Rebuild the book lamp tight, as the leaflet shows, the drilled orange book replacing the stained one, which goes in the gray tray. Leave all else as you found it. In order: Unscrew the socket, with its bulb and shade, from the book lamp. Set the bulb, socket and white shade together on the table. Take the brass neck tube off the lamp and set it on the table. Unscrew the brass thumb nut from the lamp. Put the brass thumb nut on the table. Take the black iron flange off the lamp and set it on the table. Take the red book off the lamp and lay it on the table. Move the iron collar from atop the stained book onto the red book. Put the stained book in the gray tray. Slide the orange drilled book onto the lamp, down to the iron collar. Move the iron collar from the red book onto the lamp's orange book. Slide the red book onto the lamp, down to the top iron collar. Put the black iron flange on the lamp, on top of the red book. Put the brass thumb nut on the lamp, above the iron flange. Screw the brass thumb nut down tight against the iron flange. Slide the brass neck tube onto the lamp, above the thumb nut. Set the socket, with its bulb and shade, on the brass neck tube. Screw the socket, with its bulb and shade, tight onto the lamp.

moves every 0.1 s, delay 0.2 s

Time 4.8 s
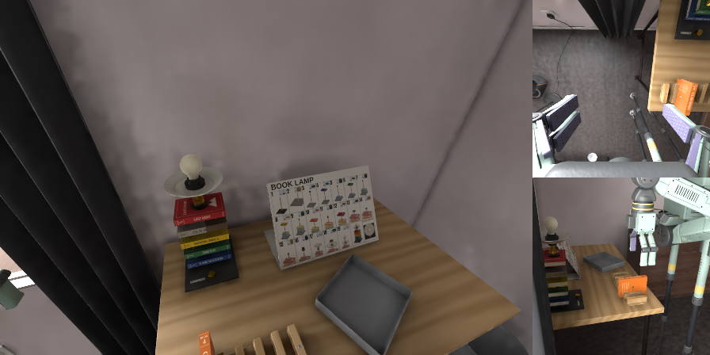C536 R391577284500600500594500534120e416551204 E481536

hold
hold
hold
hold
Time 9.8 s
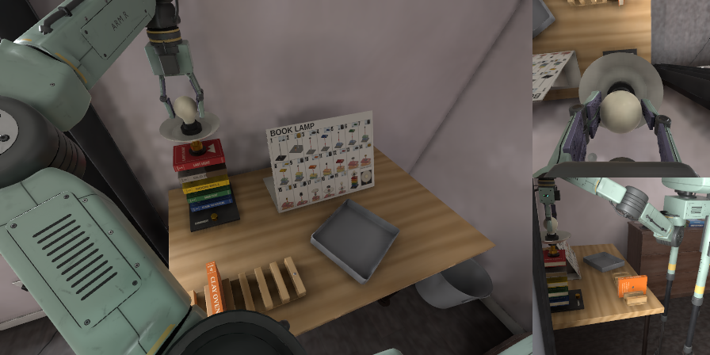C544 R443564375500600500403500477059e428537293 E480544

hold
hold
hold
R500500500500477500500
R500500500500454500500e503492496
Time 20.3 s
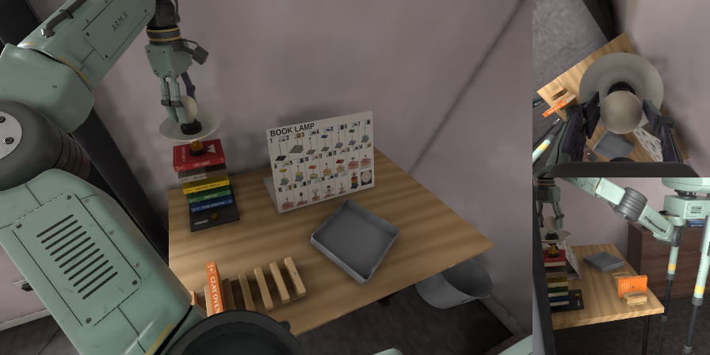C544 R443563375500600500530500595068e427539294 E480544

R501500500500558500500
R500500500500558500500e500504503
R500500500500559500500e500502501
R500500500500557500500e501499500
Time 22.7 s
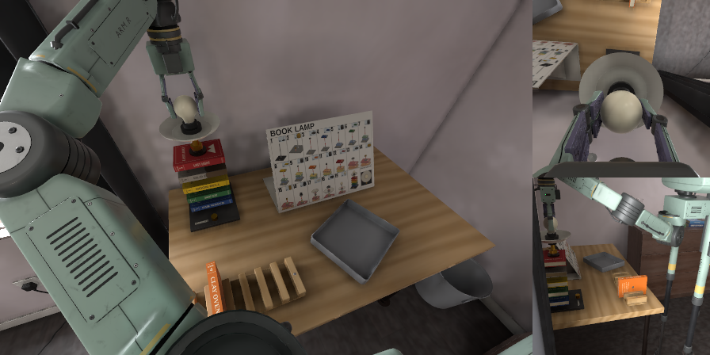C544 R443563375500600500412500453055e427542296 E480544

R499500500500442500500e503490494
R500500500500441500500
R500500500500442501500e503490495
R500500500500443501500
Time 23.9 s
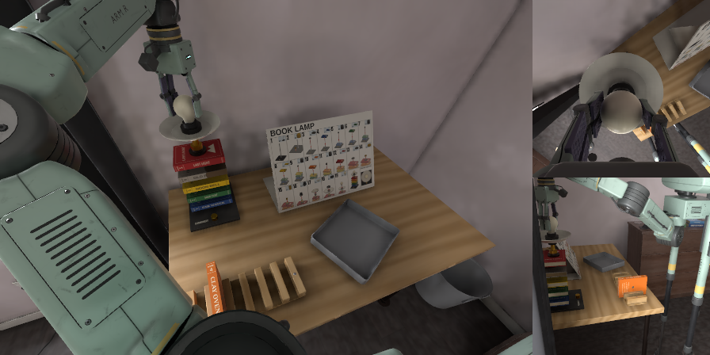C544 R443563375500600500599500483055e429533292 E480544

R500500500500442500500
R500500500500443500500e499503501
R500500500500441500500
R500500500500441500500e499503501
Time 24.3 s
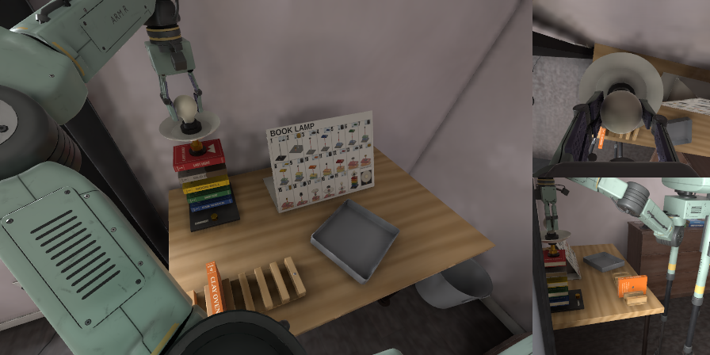C544 R443563375500600500573500569055e429533292 E480544

R500500500500442500500
R500500500500442500500
R500500500500442500500e499501499
R500500500500441500500
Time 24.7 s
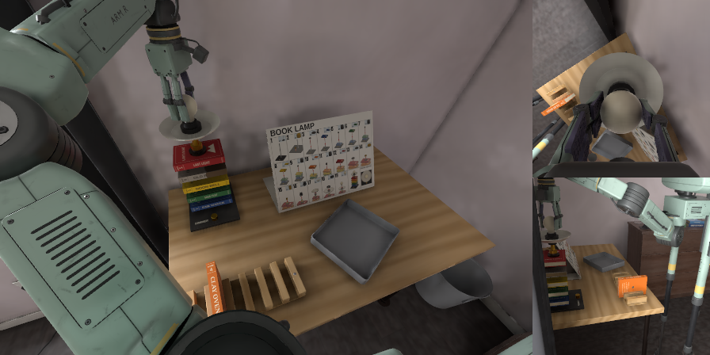C544 R443563375500600500498500600055e430533292 E480544

R500500500500446500500
R500500500500466500500
R500500500500486500500
hold
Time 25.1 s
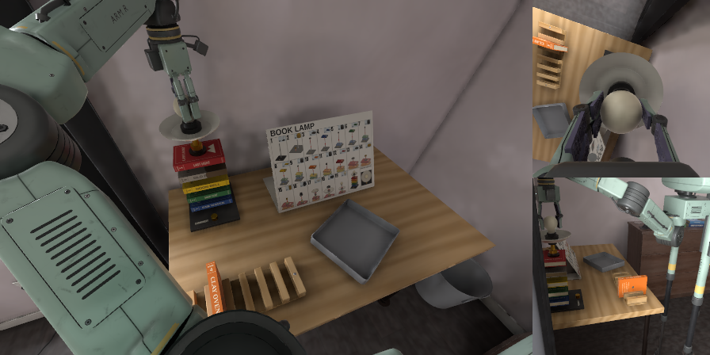C544 R443563375500600500433500574055e430533292 E480544

hold
R500500500500502500513
R500500500500507500500
R500500500500525500500e499502501
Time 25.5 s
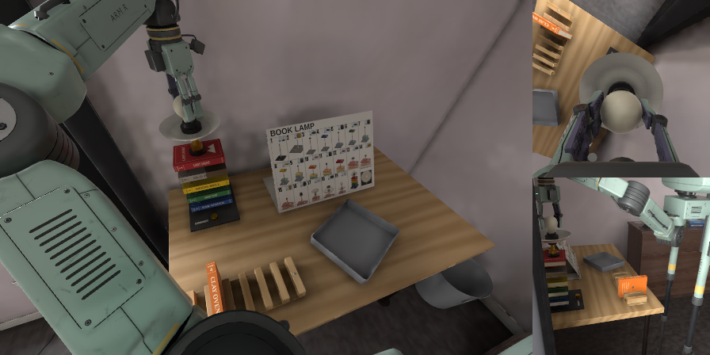C544 R443563375500600500424500565055e430533291 E480544

R500500500500545500500
R500500500500555500500e496509504
R500501501500557500500
R500501500500557500500e497509505
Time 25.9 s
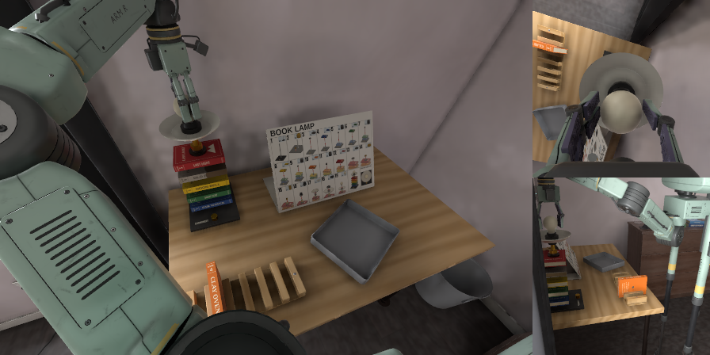C544 R443562375500600500451500587068e429534292 E480544

R501501500500558500500
R500500500500558500500e498508504
R500500500500557500500
R500500500500558500500e499507505
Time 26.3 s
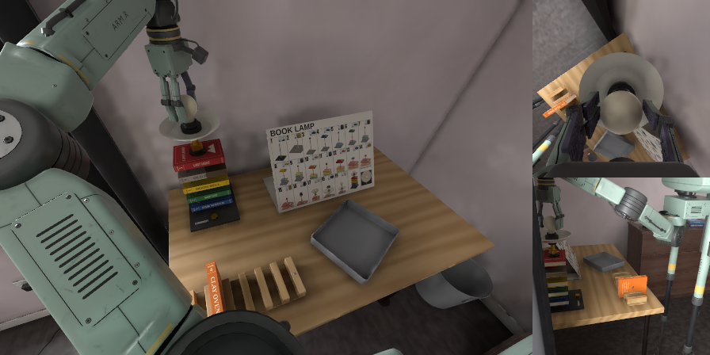C544 R443563375500600500531500595068e427538294 E480544

R500500500500557500500
R500500500500558500500e500504503
R500500500500558500500e500501500
R500500500500558501500e501499500
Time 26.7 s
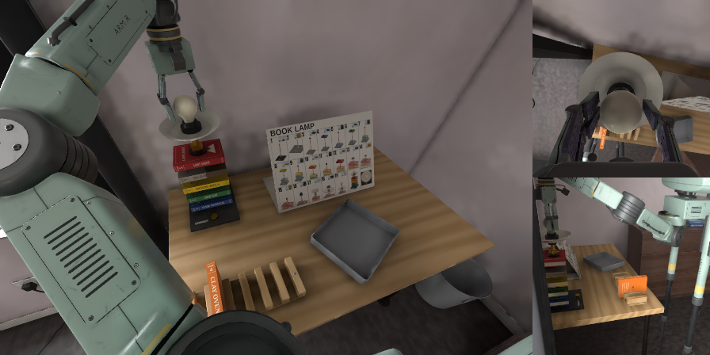C544 R443563375500600500595499532068e427542296 E480544

R500500500500558501500e500500501
R500500500500558500500e500500500
R500500500500559500500e500500500
R500500499500557500500e500500500
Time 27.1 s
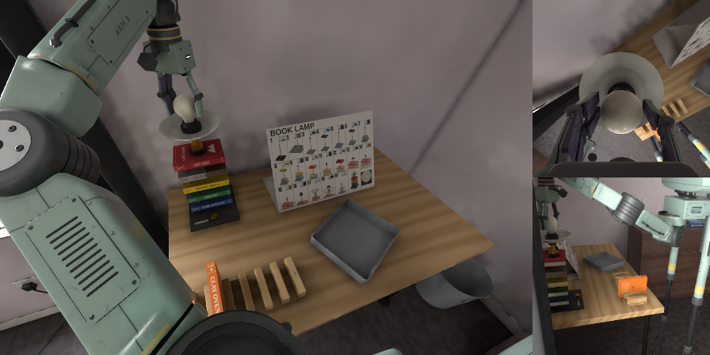C544 R443563375500600500592500461068e427542296 E480544

R500500500500557500500e500500500
R500500500500558500500e500500500
R500500500500557500500e500500500
R500500500500557500500e500500500
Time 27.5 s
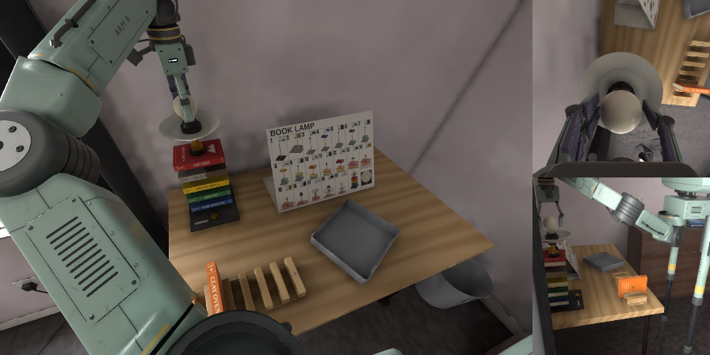C544 R443563375500600500533500406068e427542296 E480544

R500500500500559500500e500500500
R500500500500558500500e500500500
R500500500500557500495e500500499
R500500500501558500500e499500499
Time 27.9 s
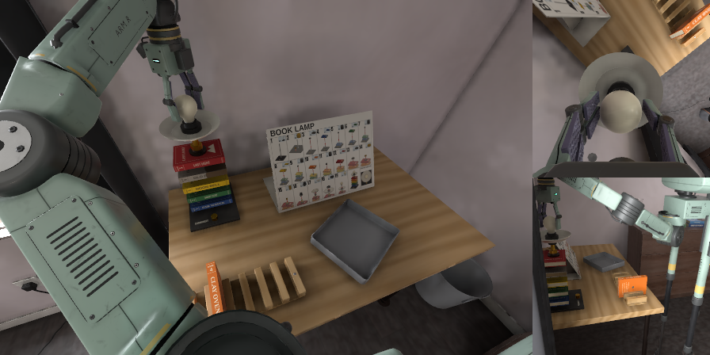C544 R443563375500600500444500417068e427542296 E480544

R499500500501554500481e499501500
R499500500500533500500
R500500500500508500500
R500500500500477500500e501495498
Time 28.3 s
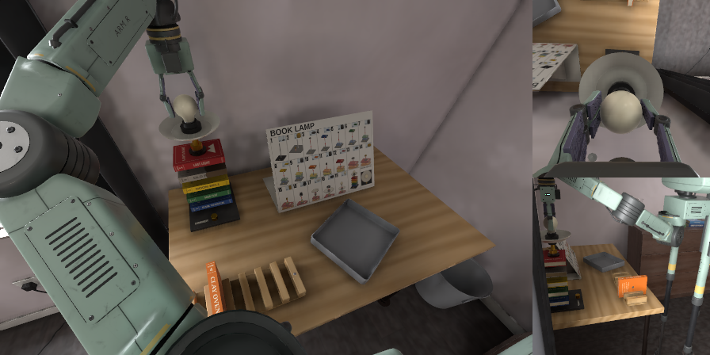C544 R443562375500600501404500473058e427542296 E480544

R500500500500454500500
R500500500500444500500e502491496
R500500500500441500500
R499500500500442500500e502490495
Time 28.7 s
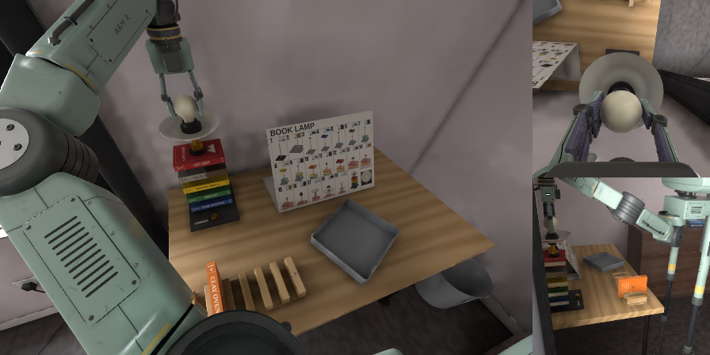C544 R443562375500600500411500454055e427541296 E480544

R500500500500442500500
R500500500500442500500e503490495
R500500500500442500500
R500500500500442500500e504489495
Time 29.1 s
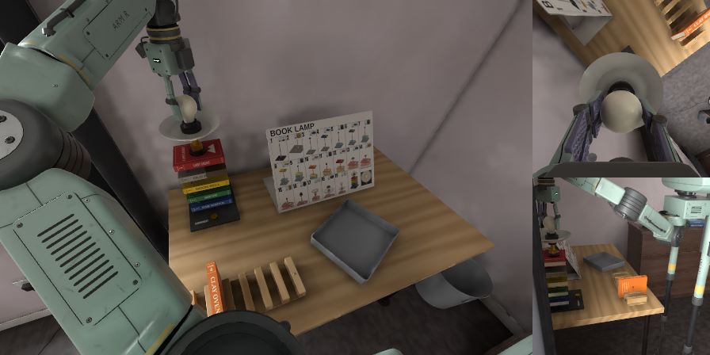C544 R443563375500600500474500403055e428538294 E480544

R500500500500442500500
R500500500500442500500
R500500500499442500500
R500500500499442500500e500503502
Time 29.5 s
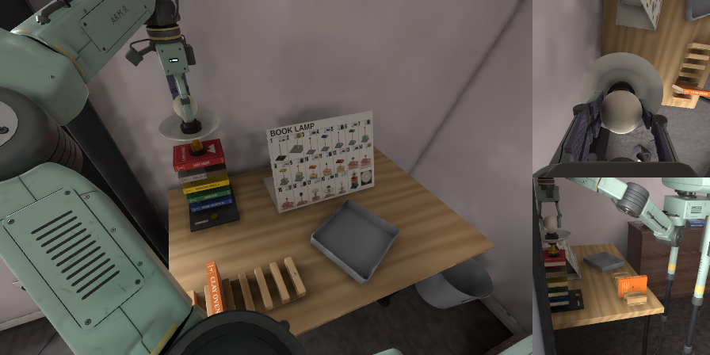C544 R443563375500600500562500422055e429533292 E480544

R500500499500442500500
R500500500500443500500
R500500500500441500500e500502501
R500500500500443500500
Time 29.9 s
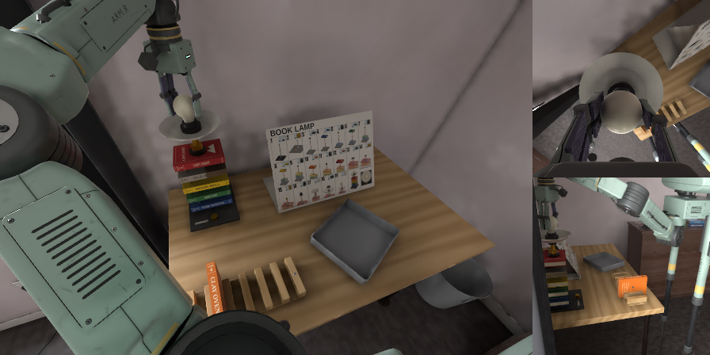C544 R443562375500600500600500494055e430533292 E480544

R500500500500442500500
R500500500500442500500e499500500
R500500500500441500500
R500500500500442500500e499502501
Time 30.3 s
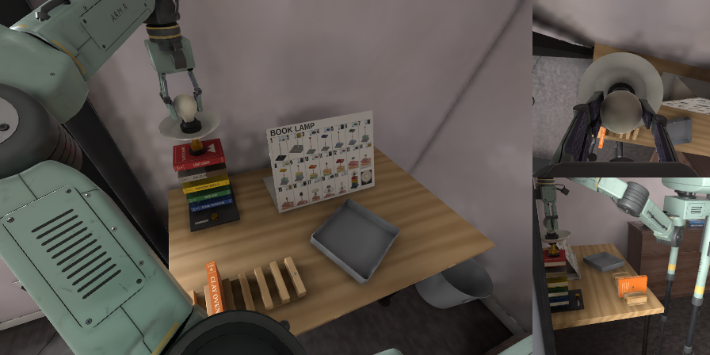C544 R443562375500600500579500561055e430533292 E480544

R500500500500442500500
R500500500500442500500e499502500
R500500500500443500500
R500500500500443500500
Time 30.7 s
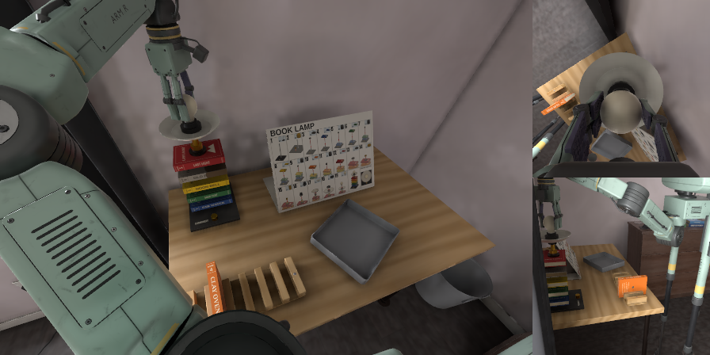C544 R443562375500600500507500600055e430533292 E480544

R500500500500446500500
R500500500500465500500
R500500500500487500500
hold
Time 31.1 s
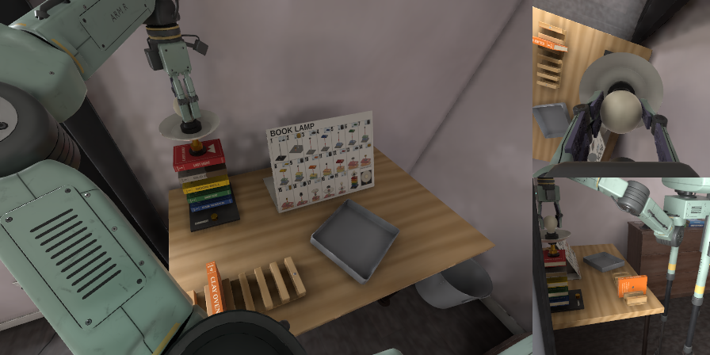C544 R443562375500600500428500570055e430532291 E480544

hold
R500500500500501500513
R500500500500506500500
R500500500500524500500
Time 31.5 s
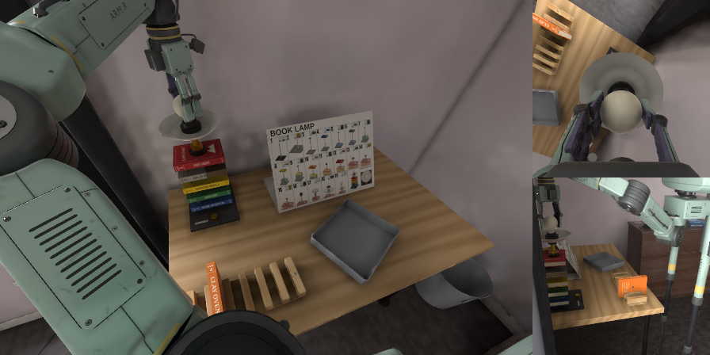C544 R443562375500600500425500566055e430532291 E480544

R500501500500543500500e497507503
R500501500500554500500
R500500500500556500500
R500500500500556500500e497509505
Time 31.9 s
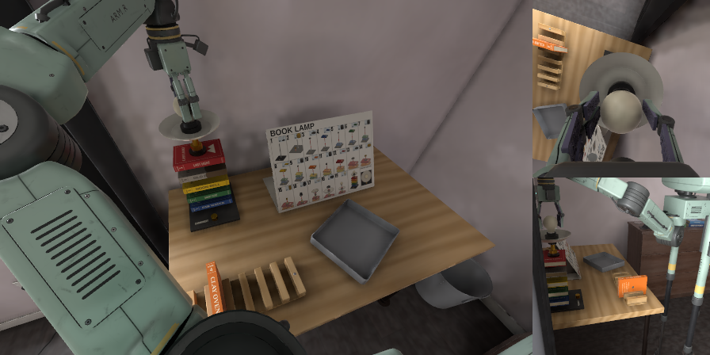C544 R443562375500600500458500591068e429535292 E480544

R500500501500555500500
R501500500500556500500e498507504
R501500500500556500500
R500500499500555500500
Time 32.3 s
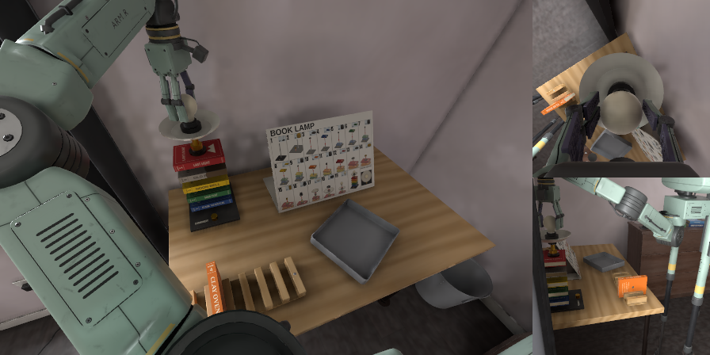C544 R443562375500600500527500596068e428538294 E480544

R500500500500555500500e499507504
R500501500500555500500
R500500500500555500500e500502502
R500500500500556500500e501499500
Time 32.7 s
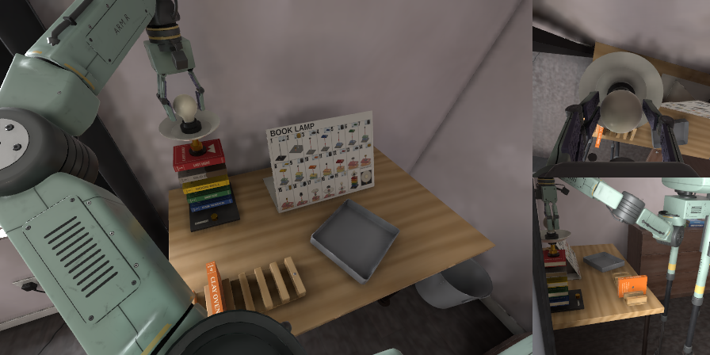C544 R443562375500600500588500547068e427541296 E480544

R500500500500555500500e501498500
R500500500500555500500e500500499
R500500500500556500500e500499500
R500500500500555500500e500500500
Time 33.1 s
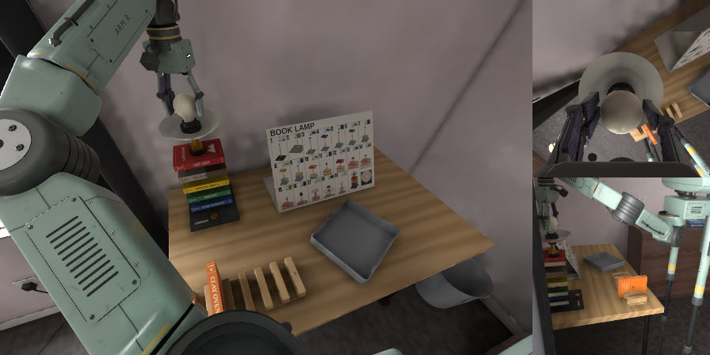C544 R443562375500600500592499460068e427542296 E480544

R500500500500557500500e500500500
R500500500500556500500e500500499
R500500500501556500500e499501499
R500499500501555500500e499501499
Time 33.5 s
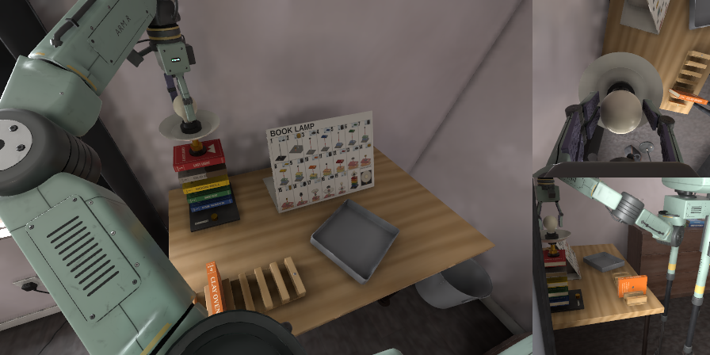C544 R443563375500600499535499406068e427542296 E480544

R500500500500555500495e500500500
R500500500500556501500e500499500
R500500500500551500481e500500500
R499500500500532500500
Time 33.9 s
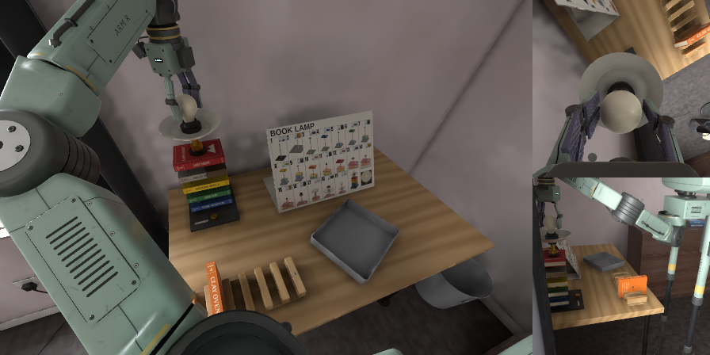C544 R443562375500600500467500406068e427542296 E480544

R499500500500508500500
R500500500500478500500
R500500500500456500500e501493496
R500500500500446500500
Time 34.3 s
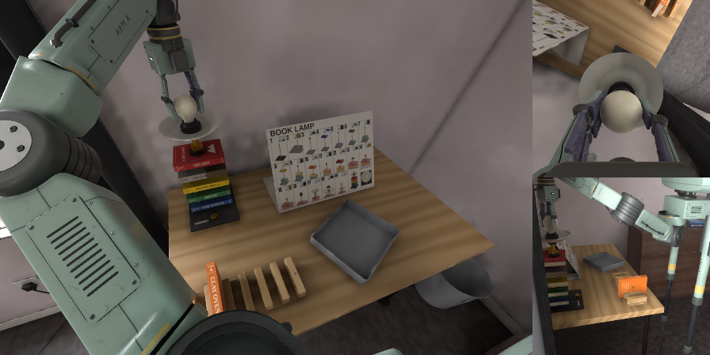C544 R443562375500600500430500428055e427542296 E480544

R500500500500443500500e502490494
R499500500500443500500
R499500500500445500500e503491495
R500500500500445500500
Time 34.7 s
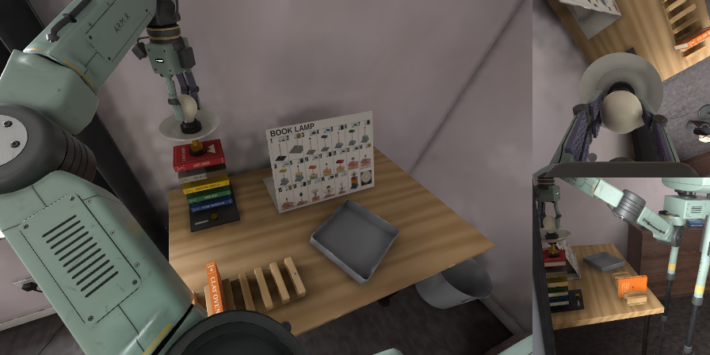C544 R444562375500600500490500401055e427539295 E480544

R500500500500445501500e504490495
R500500500499444501500
R500500500500444500500e504490496
R500500500500445500500e501497499
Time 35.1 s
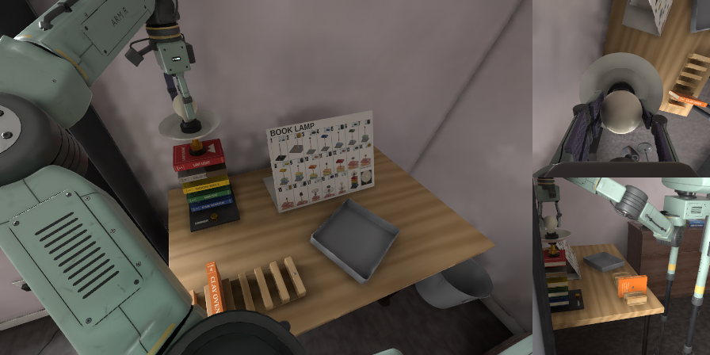C544 R443562375500600500571500430055e429534293 E480544

R500500500500444500500
R500500500500445500500
R500500500500445500500e499501500
R500500500500445500500
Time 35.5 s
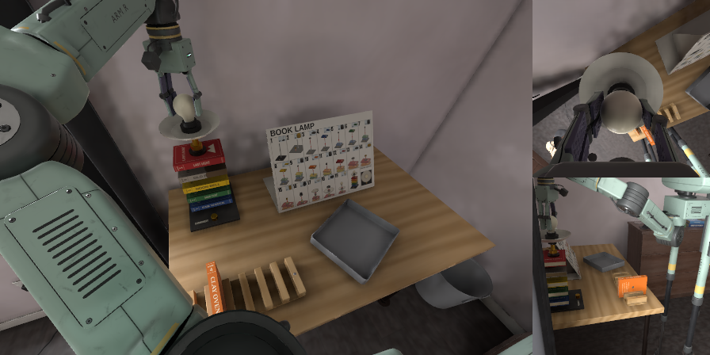C544 R443562375500600500600500493055e430533292 E480544

R500500500500444500500
R500500500500444500500e500500500
R500500500500445500500
R500500500500444500500e499502501
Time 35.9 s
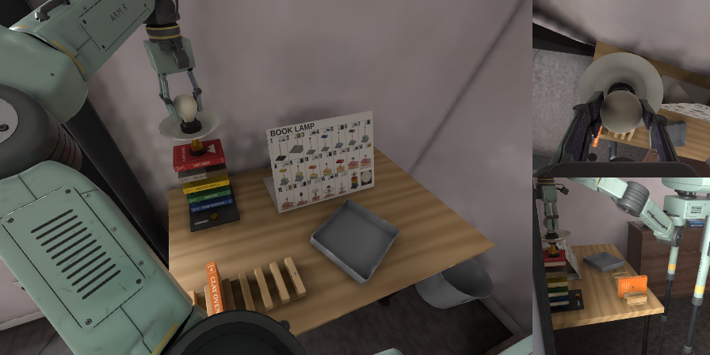C544 R443562375500600500568500573055e430533292 E480544

R500500500500445500500
R500500500500444500500e499502501
R500500500500444500500
R500500500500445500500
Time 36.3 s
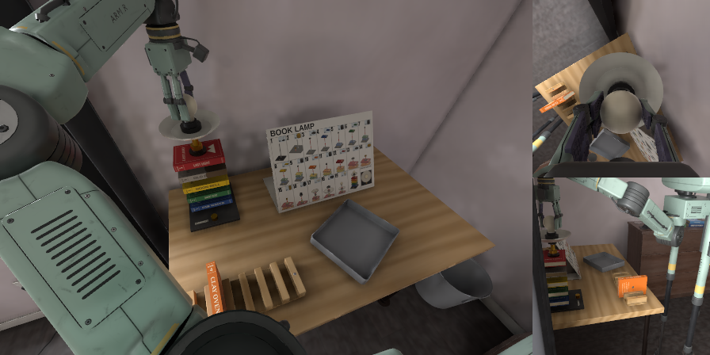C544 R443562375500600500505500600055e430533292 E480544

R500500500500448500500
R500500500500467500500
R500500500500487500500
hold
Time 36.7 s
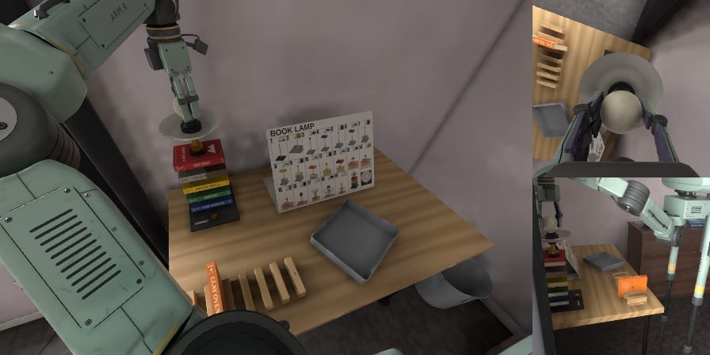C544 R443562375500600500433500574055e430532291 E480544

hold
hold
R500498500
R500496500
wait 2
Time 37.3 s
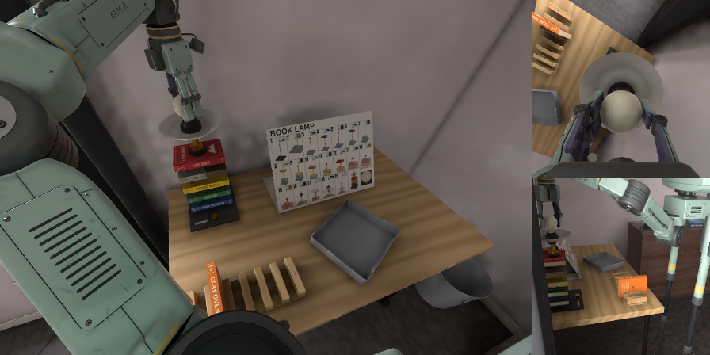C544 R443562375500600500425500566055e430532291 E480544

hold
R501490499500501500500
R505482496500504500500
R517482488500513500500
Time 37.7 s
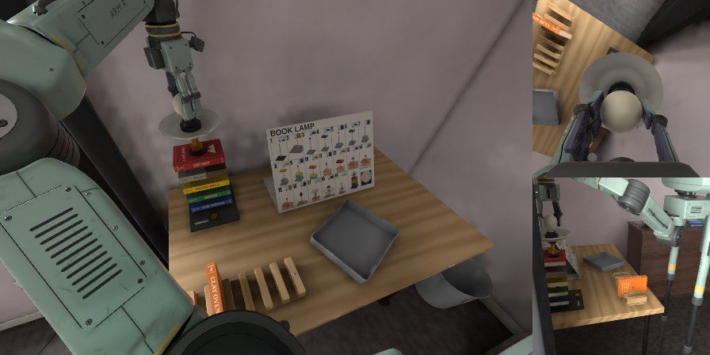C544 R443561375500600500425500566055e430532291 E480544

R529489478500522500500
R539496471500530500500
R544502468500534500500
R546510467499537499500
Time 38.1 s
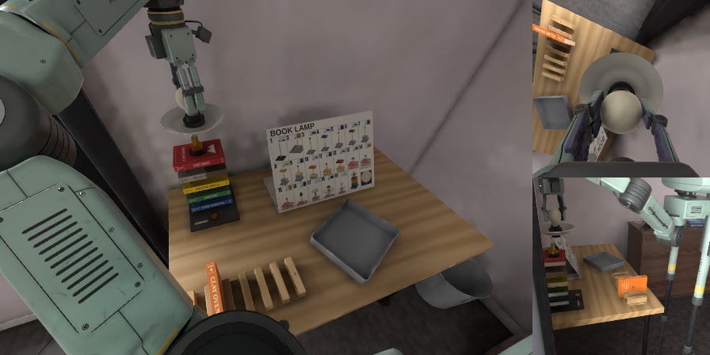C544 R452556369500600501441499581055e429529287 E480544

R543517468499537499500e488511494
R540525470499537499500e488515498
R539530471499537500500e488519503
R537534474499536500500e489523508
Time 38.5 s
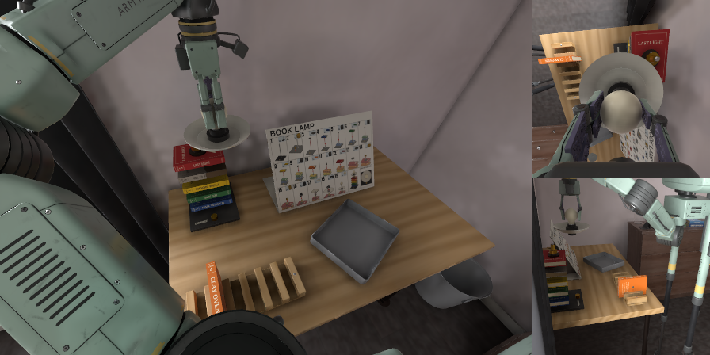C544 R470561356500600501489499599055e424533284 E480544

R535536475499534499500e491524510
R532541477499531499500e492526511
R527545480499527499500e493528512
R522551485499521499500e494529512
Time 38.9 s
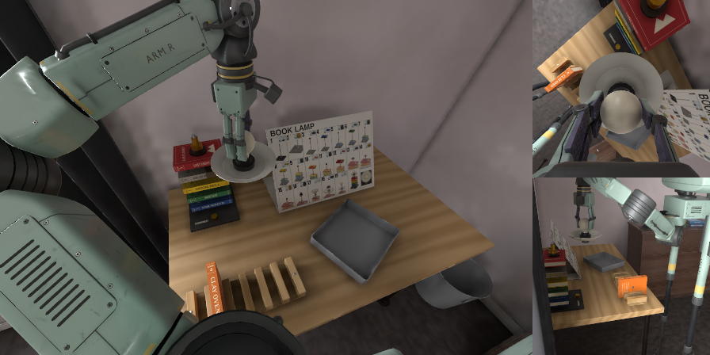C544 R483573346500600501533500594055e421540287 E480544

R516552490500515500500e494528510
R510555493500510500500e493528507
R505555496500505500500e493526504
R501556498e493528503
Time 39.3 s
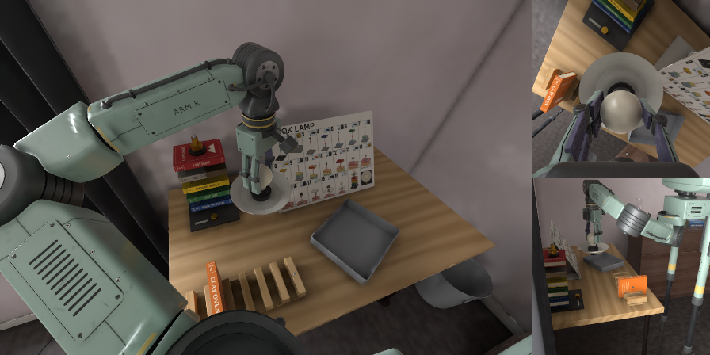C544 R493596339500600500562500578055e418554292 E480544

R500554499e494526502
R500554500e495525502
R500549500e496524502
R500536500e498518502
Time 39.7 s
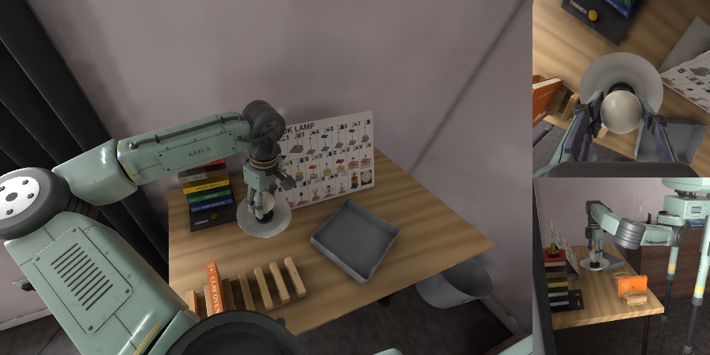C544 R494617339500600500564500577055e416563293 E480544

R500524500e500511502
R500514500e500505501
R500510499
hold
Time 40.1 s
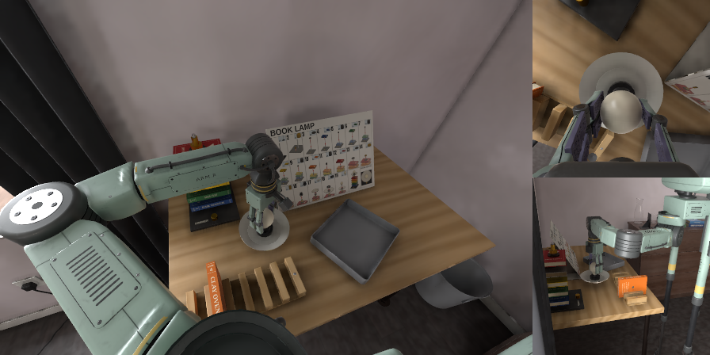C544 R494634339500600500564500577055e415571294 E480544

R500501500
hold
hold
R500500500500500500513
hold
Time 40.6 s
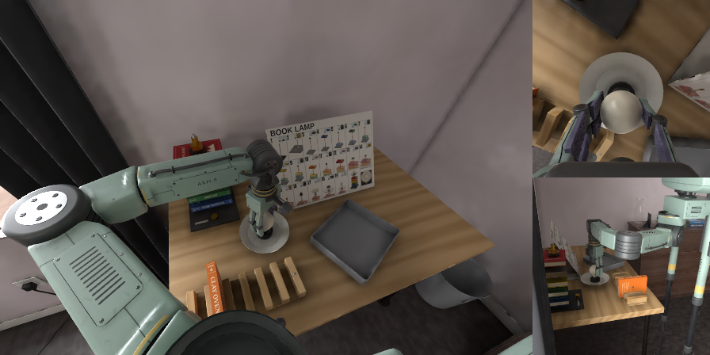C544 R494637339500600500564500577055e415572294 E480544

hold
hold
hold
hold
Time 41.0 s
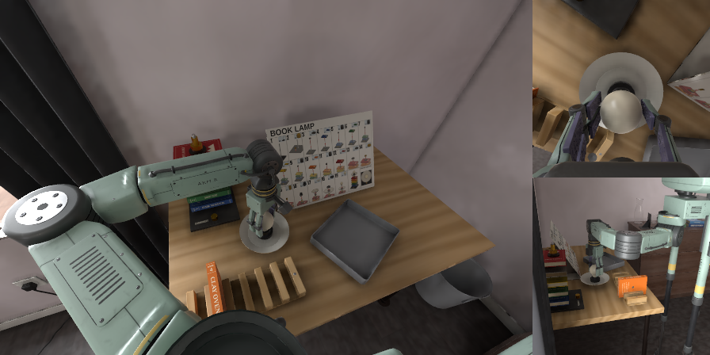C544 R494637339500600500564500577068e415572294 E480544

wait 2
R500491500
R500480500
R500466500
R500455500500500500495
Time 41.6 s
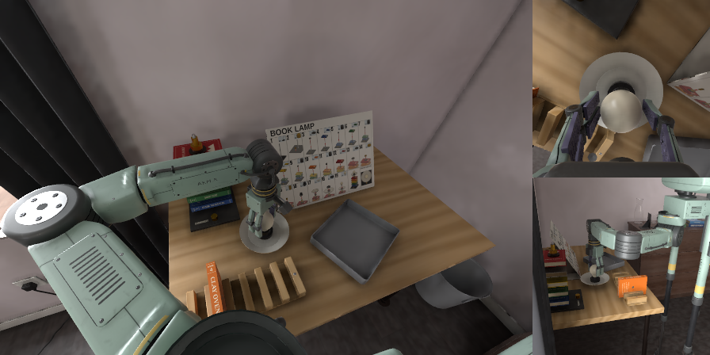C544 R494635339500600500564500577068e415571294 E480544

R499448500e503474496
R498446501500501500493e504473496
R494448504499504500500e503478496
R489450509499508500497e503481496
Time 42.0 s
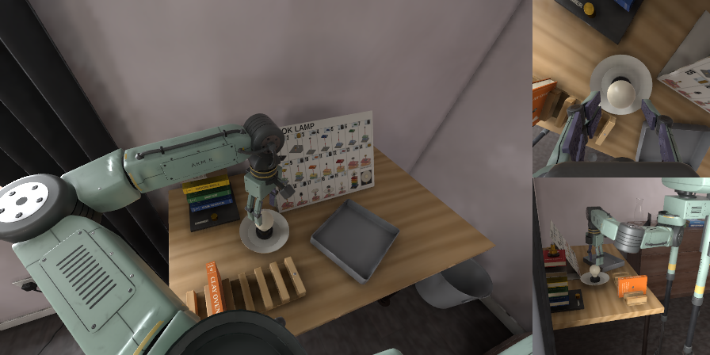C544 R494618339500600501564500577063e416563293 E480544

R481454515499513500500
R474459519500517500497e500486493
R469463522500520500500e500489494
R466466524500522500500e501487494
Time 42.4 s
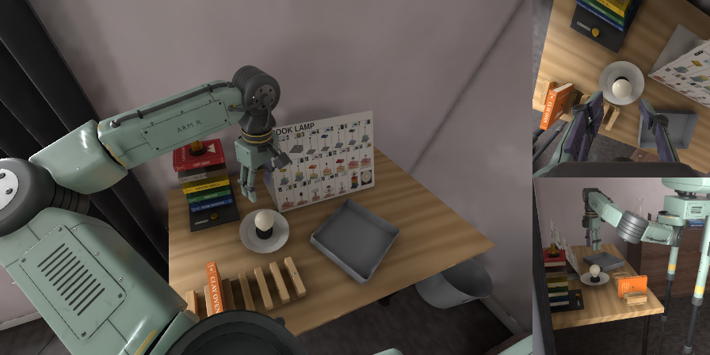C544 R488595343500600500574500567056e417554291 E480544

R466468525500522500500e503487496
R465469526500522501495e506480495
R463473527500523501500e506485499
R461479528500523501495e505494503
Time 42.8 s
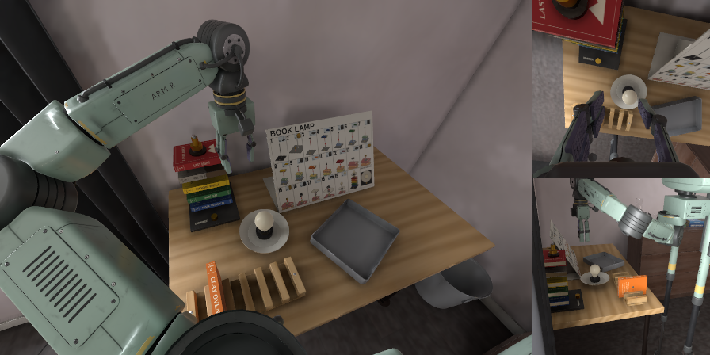C544 R476583352501600500590499545055e417551289 E480544

R459487530501524500500e505502510
R458494531501523501497e506501509
R458498531501522501500e507500511
R461501528501520501500e506503511
